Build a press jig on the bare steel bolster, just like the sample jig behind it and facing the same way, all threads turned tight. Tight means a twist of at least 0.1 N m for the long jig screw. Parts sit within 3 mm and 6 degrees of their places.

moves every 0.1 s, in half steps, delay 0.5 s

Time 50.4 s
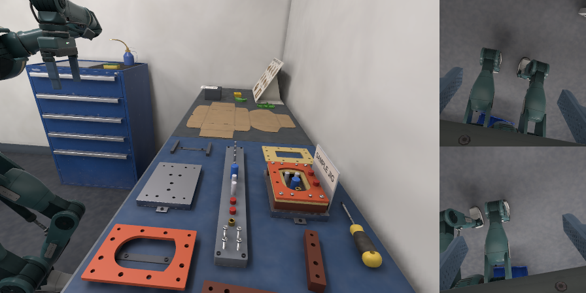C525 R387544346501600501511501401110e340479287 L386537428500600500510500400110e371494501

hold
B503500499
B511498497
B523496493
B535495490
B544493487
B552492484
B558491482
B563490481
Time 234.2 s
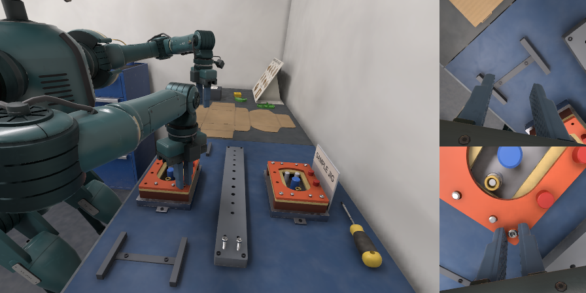C525 R482584371500600501566500575015e457527300 L487557460500600500554500416042e439513518

R500500500500388500500e499490496
R500500500500388500500
R500500500501388501500
R500500500501390501500
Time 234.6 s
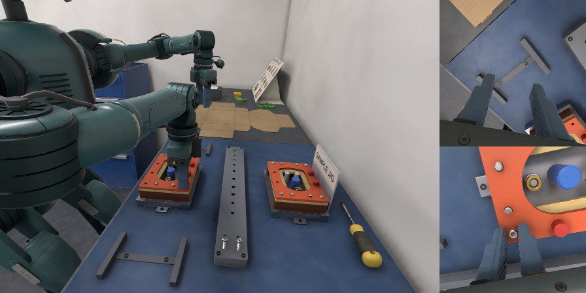C525 R482584371500600500493500600015e457525300 L487557460500600500554500416042e439513518

R500500500500388500500
R500500500500388500500
R500500500500390500500
R500500500500388500500e501488501
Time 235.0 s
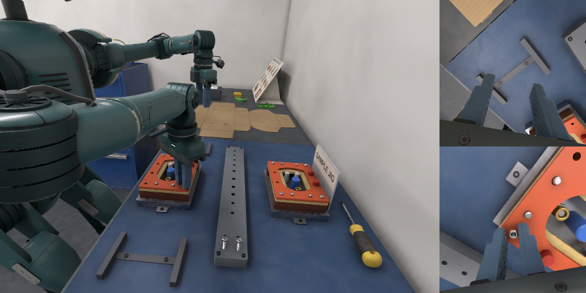C525 R482584371500600500421500562015e457524300 L487557460500600500554500416042e439513518

R500500500500388500500
R500500500501390501500
R500500500501390501500
R500500500500390500500
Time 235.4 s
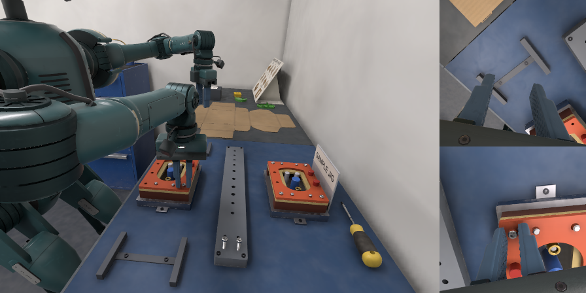C525 R482584371500600501401500483015e457524299 L486557460500600500554500416042e439513518

R500500500500388500500
R500500500500388500500
R500500500500390500500
R500500500500414500500e501490501
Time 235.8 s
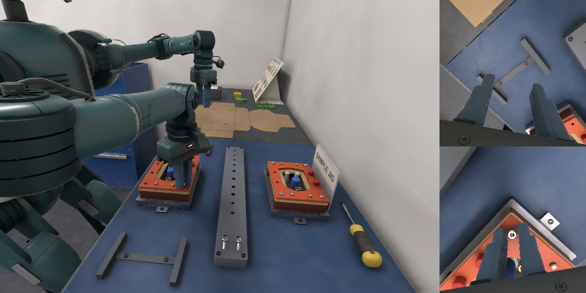C525 R482584371500600501447501416015e457522299 L486557460500600500554500416042e439513518

R500500500500458500500
R500498500500488500500
hold
R500500500500500500485
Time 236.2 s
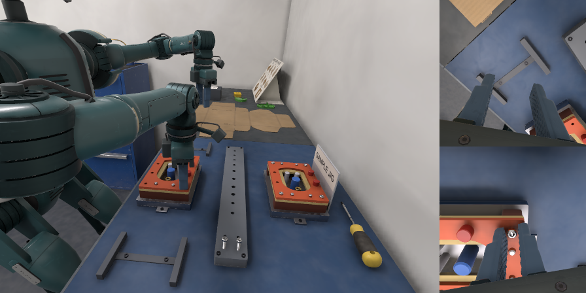C525 R482584371500600501526501404015e457523299 L487557460500600500554500416042e439513518

hold
hold
hold
R500502500500526500500
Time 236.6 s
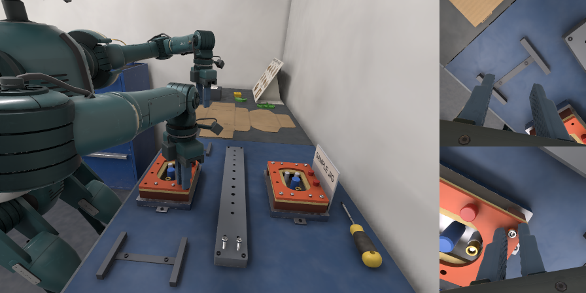C525 R482584371500600501562501421015e457521299 L487557460500600500554500416042e439513518

R500502500500570500500
R500502500500600500500
R500502500500610500500
R501502499500612500500
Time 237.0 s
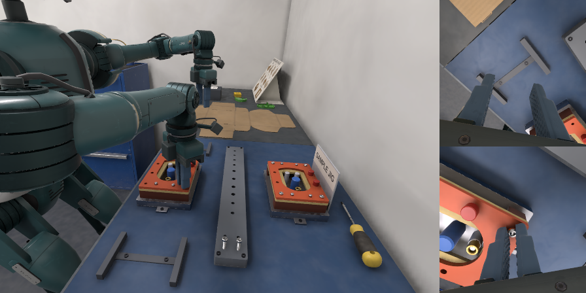C525 R482584371500600501562501422009e457521299 L486557460500600500554500416042e439513518

R501502499500612500500
R501502499500610500500
R501502499500612500500
R501502499500610500500
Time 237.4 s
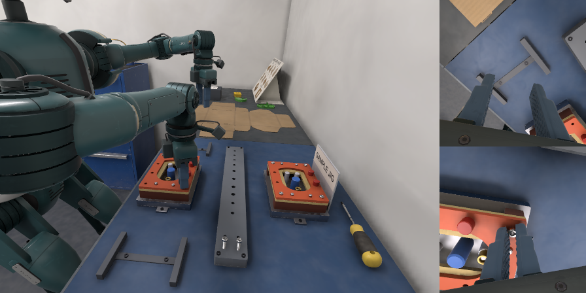C525 R482584371500600501523501403009e457522299 L486557460500600500554500416042e439513518

R501502499500612500500e500498500
R500502497500612500500
R500502497497612500500
R500502497499612501500
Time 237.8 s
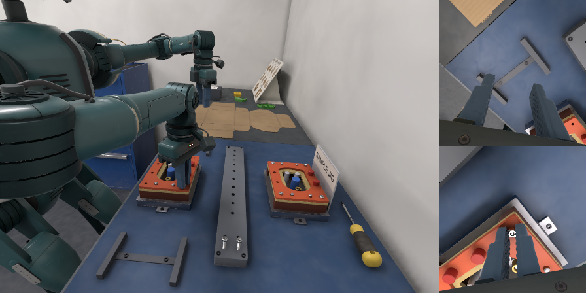C525 R482584371500600501443501418009e457523299 L486557460500600500554500416042e439513518

R500502497500612500500
R499502499500610500500
R499502499499612501500
R499502499499610501500
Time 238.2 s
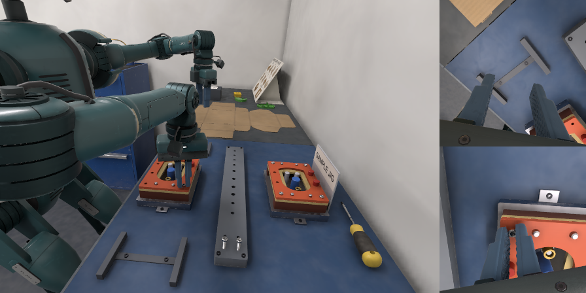C525 R482584371500600502401501487009e457523299 L486557460500600500554500416042e439513518

R499502499499610501500e500500500
R499502499499612501500
R499502499499610501500
R499502499500610500500
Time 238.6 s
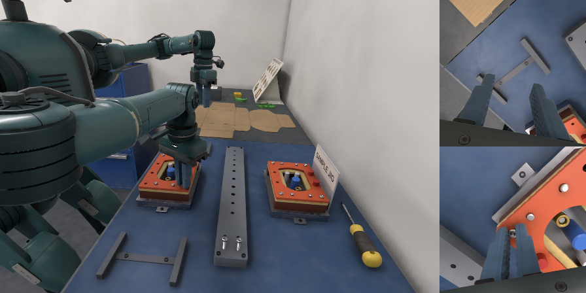C525 R482584371501600501424499565009e457525299 L486557460500600500554500416042e439513518

R499502499500610500500
R499502499499586501500
R499500499499544501500
hold
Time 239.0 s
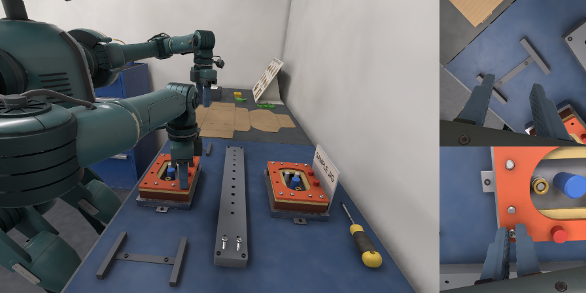C525 R482584371500600501498499600009e457525299 L487557460500600500554500416042e439512518

hold
R500500500500498500510
R500500500500498500506
hold
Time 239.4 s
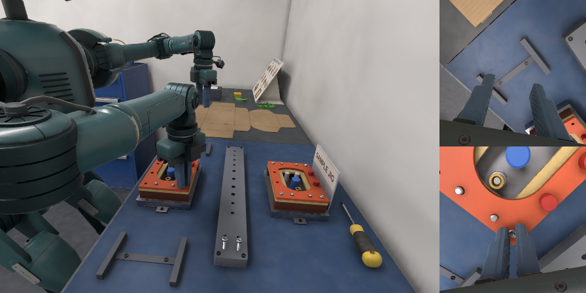C525 R482584371500600501567499574009e457527299 L486557460500600500554500416042e439512518

R500500500
R500500500500492500500
R500500500500454500500
R500500500500412500500e503488503
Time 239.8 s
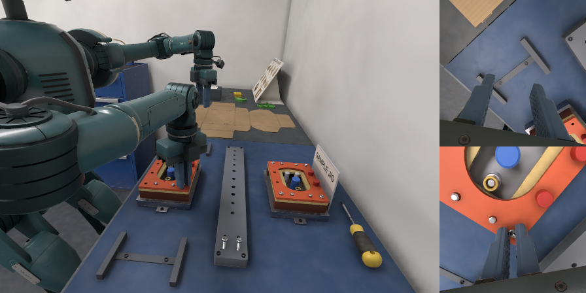C525 R482584371500600501571499570010e457527299 L487557460500600500554500416042e439512518

R500500500500392500500
R500500500500388500500
R500500500500388500500
R500500500500388500500
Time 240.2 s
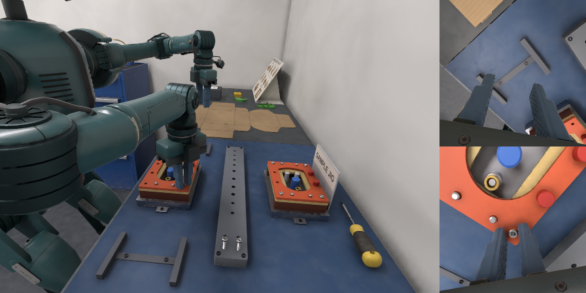C525 R482584371500600501569499572015e457527299 L487557460500600500554500416042e439512518

R500500500500390500500
R500500500500390500500
R500500500500388500500e501488501
R500500500500388500500
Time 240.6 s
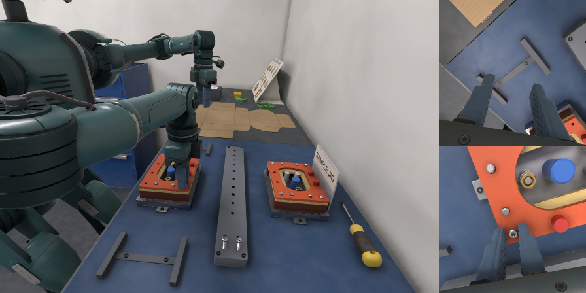C525 R482584371500600501503499600015e457525299 L487557460500600500554500416042e439513518

R500500500500388500500
R500500500500388500500
R500500500500390500500
R500500500500390500500
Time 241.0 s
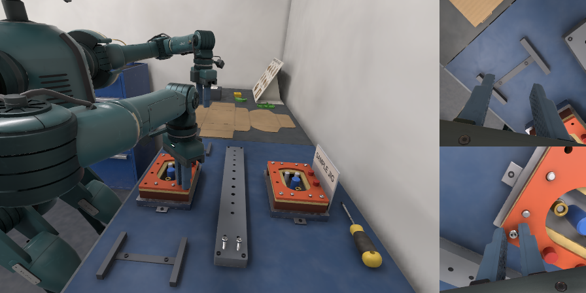C525 R482584371500600500429500570015e457525299 L487557460500600500554500416042e439513518

R500500500500388500500
R500500500501388501500
R500500500501388501500e500492500
R500500500500388500500
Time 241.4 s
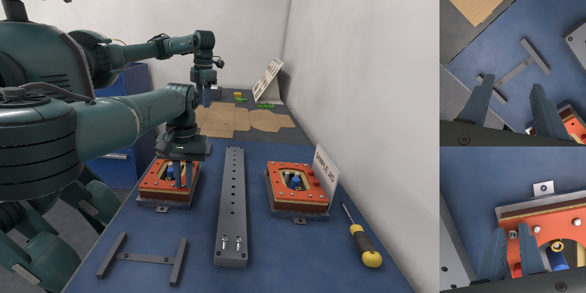C525 R482584371501600501400501493015e457523299 L487557460500600500554500416042e439513518

R500500500500390500500
R500500500500390500500
R500500500500388500500
R500500500500396500500
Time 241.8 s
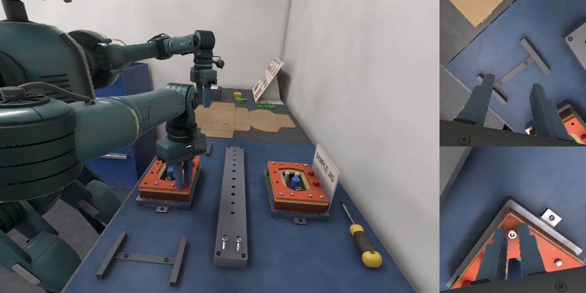C525 R482584371500600501438501422015e457523299 L487557460500600500554500416042e439513518

R500500500500436500500
R500500500500478500500
hold
R500500500500500500485
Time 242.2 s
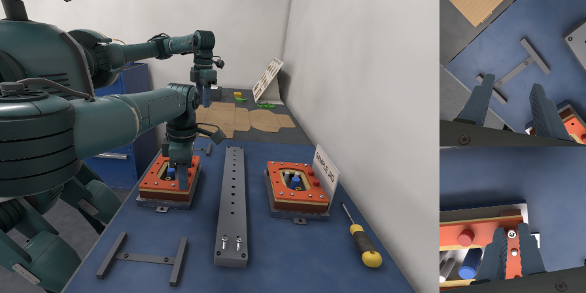C525 R482584371500600501517501401015e457522299 L487557460500600500554500416042e439513518

hold
hold
hold
R500500500500508500500
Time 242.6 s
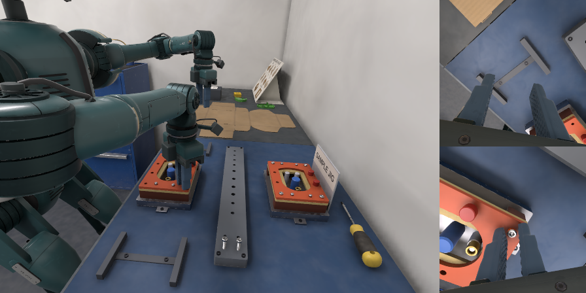C525 R482584371500600501562501421015e457522299 L487557460500600500554500416042e439513518

R500500500500546500500
R500500500500588500500e500498500
R500500500500608500500
R501500499500610500500
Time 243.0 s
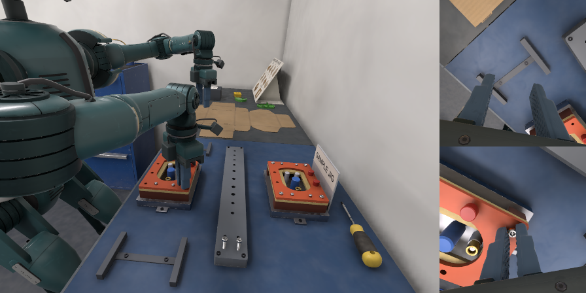C525 R482584371500600501562501421009e457522299 L486557460500600500554500416042e439513518

R501500499500612500500
R501500499499612499500
R501500499499610499500e500500500
R501500499500610500500
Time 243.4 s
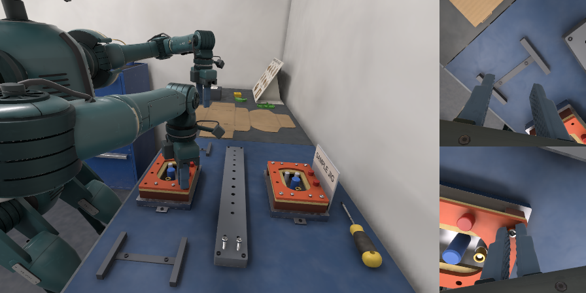C525 R482584371500600501532501405009e457522299 L487557460500600500554500416042e439513518

R501500499500612500500
R501500499500612500500
R500500497500610500500e500498500
R500500497500612500500
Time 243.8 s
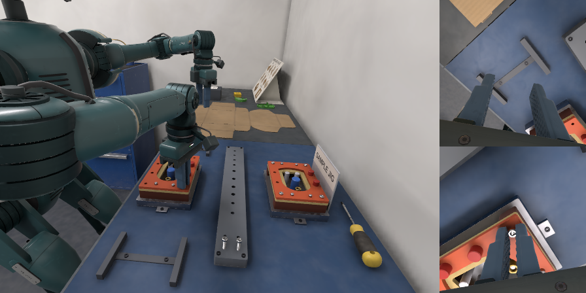C525 R482584371500600501451501413009e457523299 L486557460500600500554500416042e439513518

R500500497499610501500
R500500497499610501500
R500500497497612500500
R499500499497612500500
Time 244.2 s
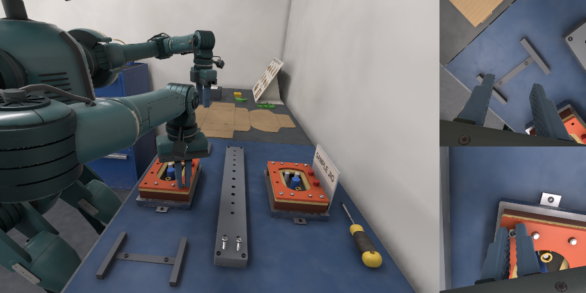C525 R482584371500600501403501477009e457524299 L487557460500600500554500416042e439512518

R499500499500612500500
R499500499500612500500
R499500499499612501500e501496501
R499500499499610501500
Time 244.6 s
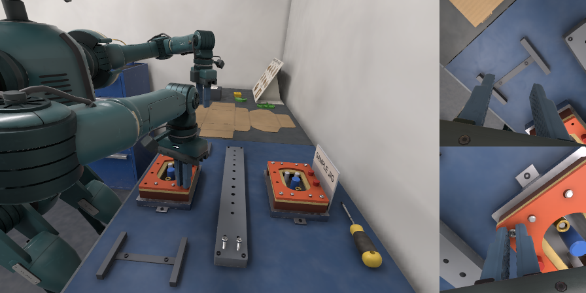C525 R482584371500600501417499556009e457524299 L487557460500600500554500416042e439513518

R499500499500610500500
R499500499500604500500
R499500499500564500500
R500500500499524501500
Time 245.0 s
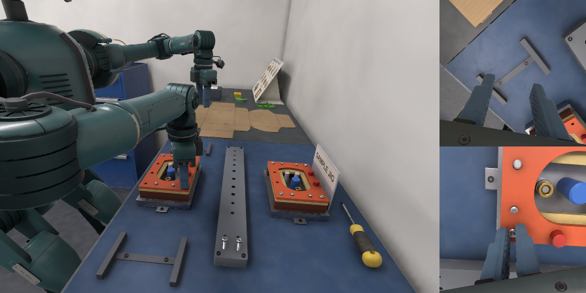C525 R483584371501600501487499599009e457526299 L487557460500600500554500416042e439513518

hold
hold
hold
hold
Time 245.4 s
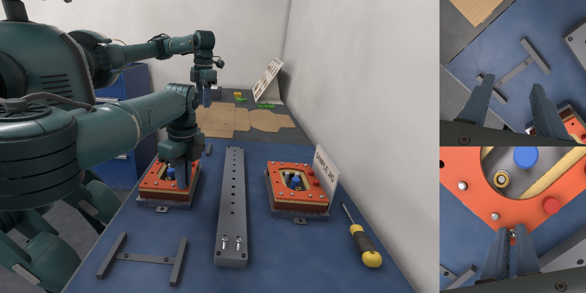C525 R482584371500600501563499578009e457526299 L487557460500600500554500416042e439513518

R500502500
hold
hold
R500502500500500500510
R500502500500500500506
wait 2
R500500500500474500500
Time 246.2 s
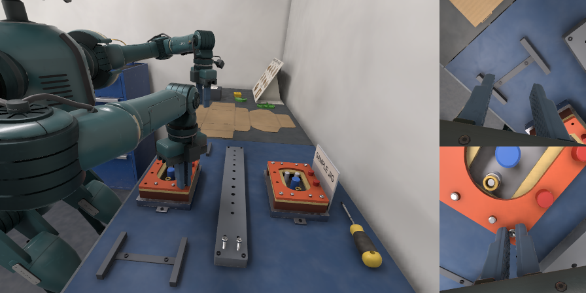C525 R482584371500600500571500571009e457526300 L486557460500600500554500416042e439513518

R500500500500430500500
R500500500500400500500
R500500500500390500500
R500500500500388500500
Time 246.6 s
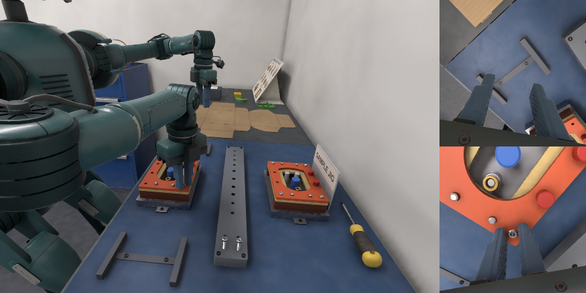C525 R482585371500600500571500571015e457526300 L487557460500600500554500416042e439513518

R500500500500390500500
R500500500500390500500e499490496
R500500500501388501500
R500500500501388501500
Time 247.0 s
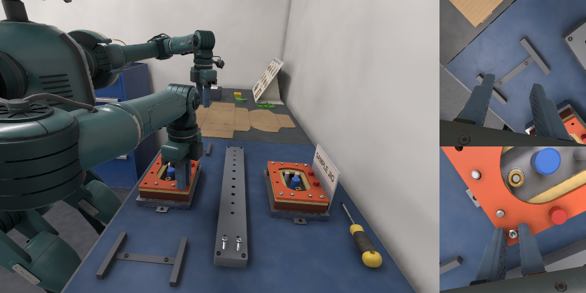C525 R482585371500600500524500597015e457526300 L487557460500600500554500416042e439513518

R500500500500388500500
R500500500500388500500
R500500500500390500500
R500500500500390500500e499490496
